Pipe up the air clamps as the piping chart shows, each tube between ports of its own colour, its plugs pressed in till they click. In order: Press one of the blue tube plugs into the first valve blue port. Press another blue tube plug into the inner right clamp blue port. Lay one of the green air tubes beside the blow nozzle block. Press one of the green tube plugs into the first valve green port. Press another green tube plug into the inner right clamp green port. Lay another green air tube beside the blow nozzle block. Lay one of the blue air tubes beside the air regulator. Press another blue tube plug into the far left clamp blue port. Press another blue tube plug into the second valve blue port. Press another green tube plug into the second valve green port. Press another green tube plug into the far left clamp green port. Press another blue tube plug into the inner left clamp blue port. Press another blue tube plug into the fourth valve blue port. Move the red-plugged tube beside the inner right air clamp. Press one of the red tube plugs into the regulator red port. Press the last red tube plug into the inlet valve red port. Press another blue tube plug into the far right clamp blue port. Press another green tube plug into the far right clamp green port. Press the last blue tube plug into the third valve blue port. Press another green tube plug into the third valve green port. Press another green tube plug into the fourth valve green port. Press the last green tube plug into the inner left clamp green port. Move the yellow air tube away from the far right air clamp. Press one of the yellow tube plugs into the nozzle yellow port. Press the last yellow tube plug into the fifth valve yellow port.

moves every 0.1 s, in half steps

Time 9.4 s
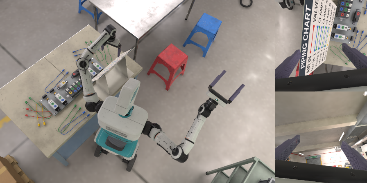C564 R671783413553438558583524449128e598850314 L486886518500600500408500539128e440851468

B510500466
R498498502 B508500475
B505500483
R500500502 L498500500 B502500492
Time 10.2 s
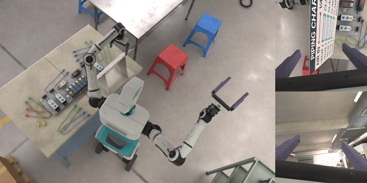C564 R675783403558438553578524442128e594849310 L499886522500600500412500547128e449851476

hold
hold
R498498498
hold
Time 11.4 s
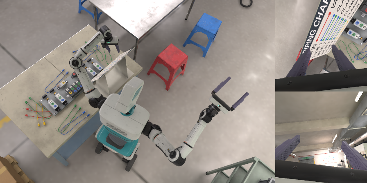C564 R675783403557438553579523443128e594850310 L489890522528596508404527506054e426858472

L427546499494458468460
L421550498494462470476
L417552498495464472500
L413554499491466475500
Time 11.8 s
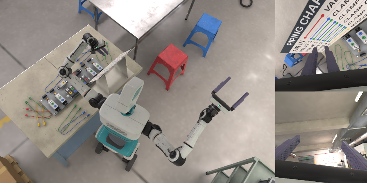C564 R675783403557438553579523443128e594850310 L472900522546588515415548478022e404880464

L409558497489468475500
L405562498489470477500
L401562498489470479500
L397564499487472479500e489606461
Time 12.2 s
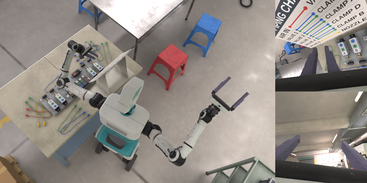C564 R675783403557438553579523443128e594850310 L451914521557579520433560455022e395909456

L395566497485472480500
L393568497486472482500e497570456
L391568497486474484500e491546447
L389570498486474484500e483518442
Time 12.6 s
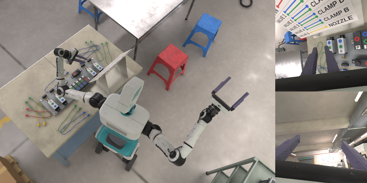C564 R675783403557438553579523443128e594850310 L428929520564572525454563437022e394925446

L391568497486472484500e481502444
L391566499486472484500e487498459
L393564499484470484500e495502478
L395564499484468482500e499502490
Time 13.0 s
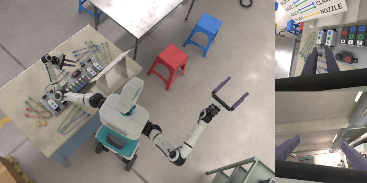C564 R675783403557438553579523443128e594850310 L404943520568566532478559422022e392926437

L397564499484466482500
L399564500482462484500
L403560500480458484500
L405558502478454483500
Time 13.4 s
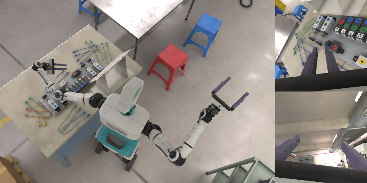C564 R675783403557438553579523443128e594850310 L382957519567561542511548413022e392925438

L407558501475450481500
L412556503473444479500
L422554504469438478500
L434552504467434476500
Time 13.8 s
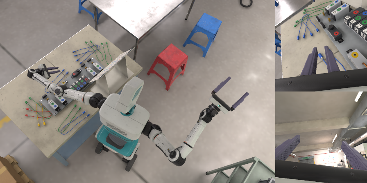C564 R675783403557438553579523443128e594850310 L365969519556561556555524420022e392921444

L455548508471434473500
L479542509476438473500e501564425
L495540511485456480500e507554441
L503540512495478489500
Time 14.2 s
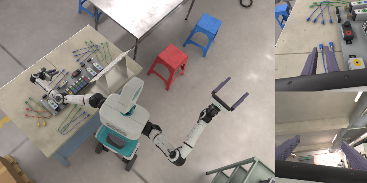C564 R675783402557438553579524443128e594850310 L361979521543562566583501445022e393931433

L505532509
hold
hold
L500498500
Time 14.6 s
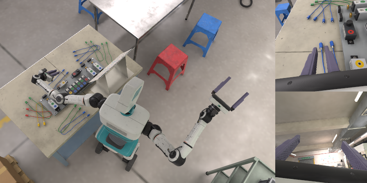C564 R675783403557438553579524443128e594850310 L361982521543561566584500446022e394933433

L500500502498500500508
L506510513
L516524532500498500500
L521534542
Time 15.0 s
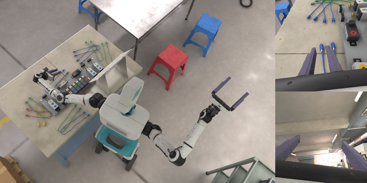C564 R675783403557438553579524443128e594850310 L364986526542562566584500446030e394934436

L519534542500498500500
L517530538
L516526532500498500500
L511522523
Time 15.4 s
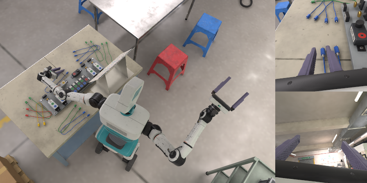C564 R675783403557438553579524443128e594850310 L368992534542561567585500447030e397935443

L505520511
L500514504
L500506500
hold
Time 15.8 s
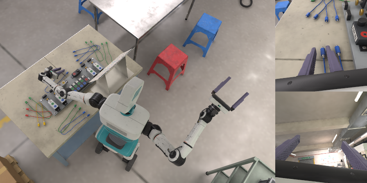C564 R675783403557438553579524443128e594850310 L368994535542561567585500447030e398935446

hold
hold
L500504500
L500508500
L500510502
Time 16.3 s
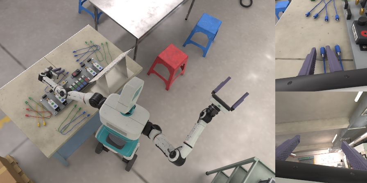C564 R675783403557438553579524443128e594850310 L368996535542561567585500447030e399935446

L498512500
L500512500
L500512500
L500512500
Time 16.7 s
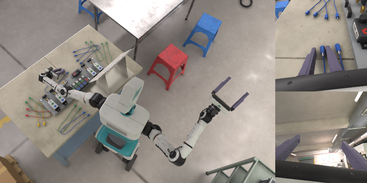C564 R675783402557438553579524443128e594850310 L368997535542561567585500447030e399934449

L498514500
L500502500
hold
hold
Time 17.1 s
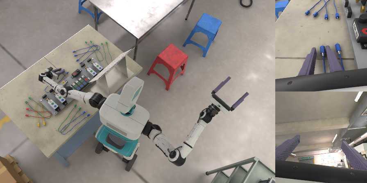C564 R675783403557438553579524443128e594850310 L368997535542561567585500447030e399934449

hold
hold
hold
L500500500500500500470
hold
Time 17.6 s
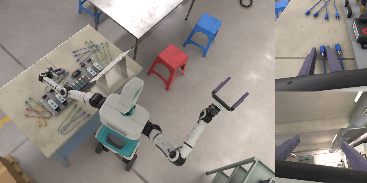C564 R675783403557438553579524443128e594850310 L368997535542561567585500447030e399935449

hold
hold
hold
hold
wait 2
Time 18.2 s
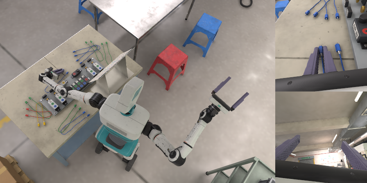C564 R675783403557438553579524443128e594850310 L368997535542561567585500447014e399935449

L500486500500500502500
L500462500502502504500
L504444498510518515500
L509438495522544532500
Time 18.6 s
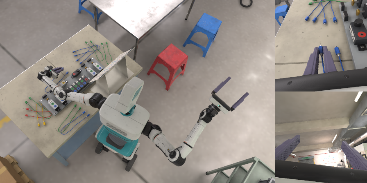C564 R675783402557438553579524443128e594850310 L368989534543562566579510440014e397936443

L517436490529560543500
L526430483532562544500
L537424475532560544500
L543422471531558542500
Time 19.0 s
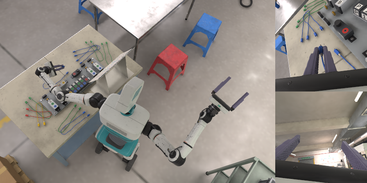C564 R675783403557438553579524443128e594850310 L375973530550563559535548420014e395933439

L550428466531558542500
L560440460531558542500
L569456455531558542500
L575470451531556541500e506524447
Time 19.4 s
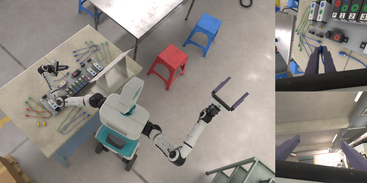C564 R675783403557438553579524443128e594850310 L388961521552567553481569430012e394936428

L580484448531556541500e509526444
L584494445531556539500e514528446
L584498445531558539500
L580502448531560539500
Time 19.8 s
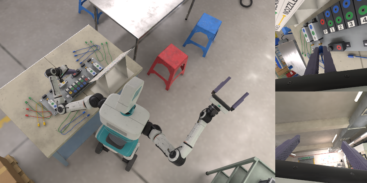C564 R675783403557438553579524443128e594850310 L406959509551572547435568466012e397942416

L573504453533564538500
L567506455535566538500
L560506462537568540500
L550508468537572540500
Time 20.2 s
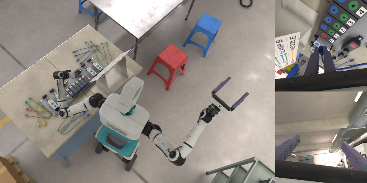C564 R675783403557438553579524443128e594850310 L419960500550576542413545521012e400946409

L539514475537574538500
L530520480539574536500
L519530488538572534500
L507542495534564530500
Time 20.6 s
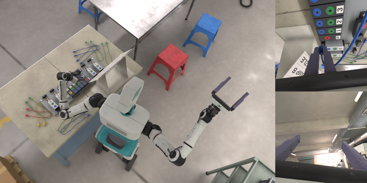C564 R675783403557438553579524443128e594850310 L425966496551578536432510573012e402948407

L502550500523546521500
L500550500511520511500
L500536500
hold
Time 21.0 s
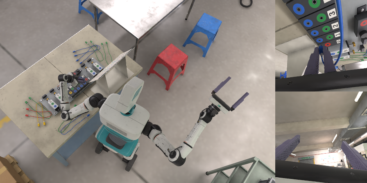C564 R675783403557438553579524443128e594850310 L425975496550579535443500582012e405951405

L500502500
hold
hold
hold
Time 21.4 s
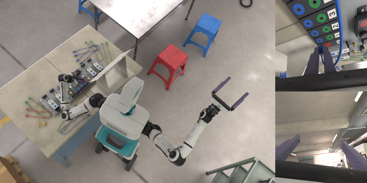C564 R675783403557438553579524443128e594850310 L425975496550579535443500582012e405951405

hold
hold
L498510496
L497520494
L498518496
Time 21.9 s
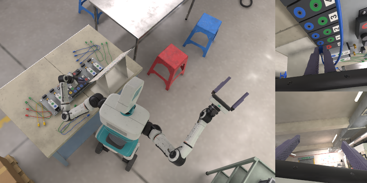C564 R675783403557438553579524443128e594850310 L425978496550579535443500582012e405951404

L498512498
L500508500
L500508500
L498512500
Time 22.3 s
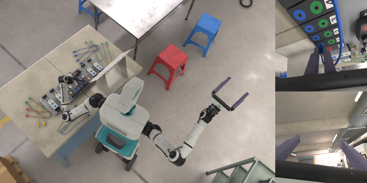C564 R675783402557438553579524443128e594850310 L425979495550579535443500582012e406952403

L498518500498500502500
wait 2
L498514500
hold
L498514500
L498518500497500504500
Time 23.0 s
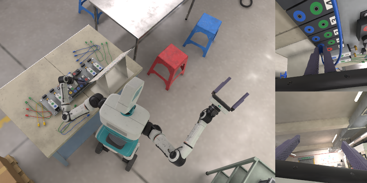C564 R675783402557438553579524443128e594850310 L425980495550579535443500582012e406952403

L498522500
L496526500
L496530499495500505500
hold
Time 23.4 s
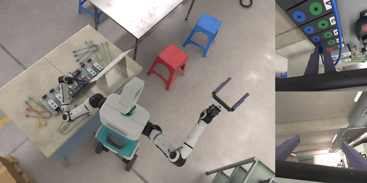C564 R676783402557438553579524443128e594850310 L425980495550579535444499583012e406952403

hold
L496528499495498505500
hold
hold
L496532499
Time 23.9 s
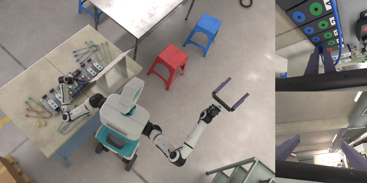C564 R676783402557438553579524443128e594850310 L425980495550579535444499583012e407952403

L496536499493498507500
L496536499
hold
L496536499493500505500
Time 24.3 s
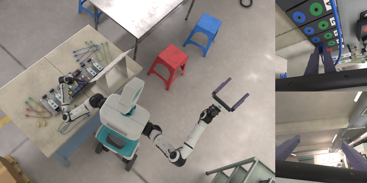C564 R676783402557438553579524443128e594850310 L425981495550579536443498582012e407952403

L496534499
hold
hold
L496520499494498503500
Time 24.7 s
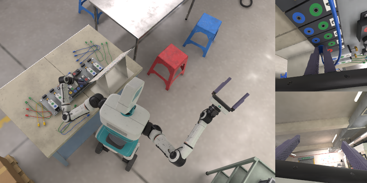C564 R676783402557438553579524443128e594850310 L425981495550579535444499583012e407952403

L498510500496498500500
L500500500498500500500
L500494502500500500500
hold
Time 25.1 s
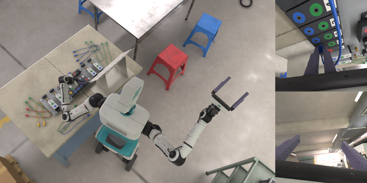C564 R675782403557438553579523443128e594850310 L425981496550579534443500582012e406952403

hold
hold
L500500500500500500500
hold
hold
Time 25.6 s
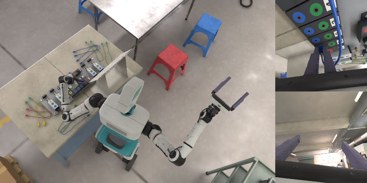C564 R675782403557438553579524443128e594850310 L425981496550580534443500582012e406952403

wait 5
L500500500500500500510
hold
hold
hold
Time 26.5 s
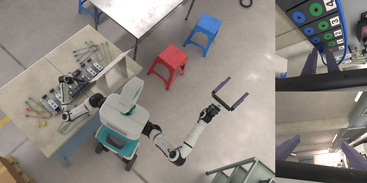C564 R675783403557438553579524443128e594850310 L425981496550580534443500582022e406952403

hold
hold
L498494498
L487468492502500498500
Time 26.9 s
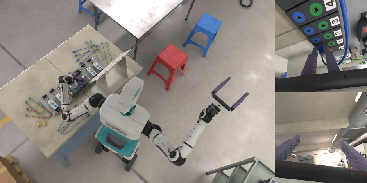C564 R675783403557438553579524443128e594850310 L425981495550580534443500582022e406952403

L476440485500496496500
L468428482486480488500
L462430485473464475500
L458446501462450466500
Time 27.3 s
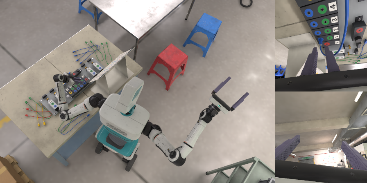C564 R675783403557438553579524443128e594850310 L418966492553578534433514573022e402947405

L454464518455442463500
L450478532451440462500
L447486541451440462500
L447492541451440464500
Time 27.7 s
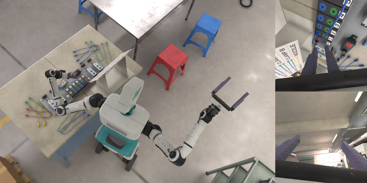C564 R675783403557438553579523443128e594850310 L407960498560573532420554526022e396940414

L448496539449438466500
L448498537447438466500
L446500537448438468500e483460538
L446504535448438468500
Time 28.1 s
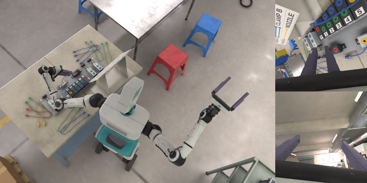C564 R675783403557438553579523443128e594850310 L395959506564569533439572466022e392932423

L446508533448438470500
L445516531446436472500
L445524529446436472500
L445532527448436474500
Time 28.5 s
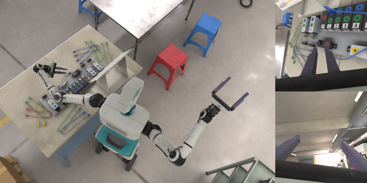C564 R675783403557438553579523443128e594850310 L383963513564568535483557420022e390924434

L449536524449436476500
L456538521447434478500
L468538518449434480500
L483542512453436482500
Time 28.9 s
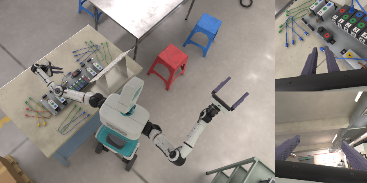C564 R675783403557438553579523443128e594850310 L374971518558572538534521408022e391920443

L495546509460446483500e501510488
L503546508477468491500e501510494
L505538505
L504522503500498500500
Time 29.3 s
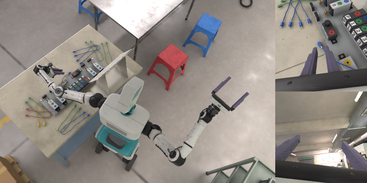C564 R675782403557438553579523443128e594850310 L374980519554575538558500418022e392922442

hold
L500500500
hold
L502506504500500502514
